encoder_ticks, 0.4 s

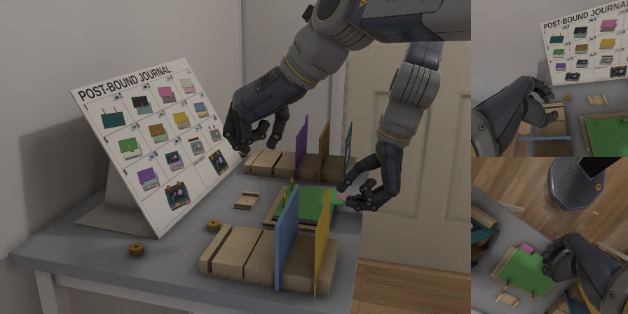R joints 5 84 -116 84 68 -63 -91, 496 0 45, 80 0 -60, -60 -1 -80, 15, tips 15 32 125, 24 62 126, 6 62 125, -10 40 65, -22 39 57. L joints 42 89 -96 85 61 -53 78, 630 161 191, 9 -33 -94, -95 -30 1, 26, tips 15 -27 124, 24 -68 125, 6 -67 125, -10 -40 66, -22 -39 60. Torso joints 597. Base. Camera 445 814 414, 30 -89 -34, -95 -31 -3
2108,3001,731,3007,2821,1334,1016,15,15,32,125,24,62,126,6,62,125,-10,40,65,-22,39,57,2527,3059,960,3013,2741,1449,2936,26,15,-27,124,24,-68,125,6,-67,125,-10,-40,66,-22,-39,60,597,0,0,2048

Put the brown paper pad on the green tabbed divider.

2135,3053,771,3078,2852,1288,1050,26,15,26,125,24,67,126,6,68,125,-10,40,66,-21,39,60,2527,3052,954,3012,2732,1455,2940,26,15,-27,124,24,-68,125,6,-67,125,-10,-40,66,-21,-39,60,603,0,0,2048
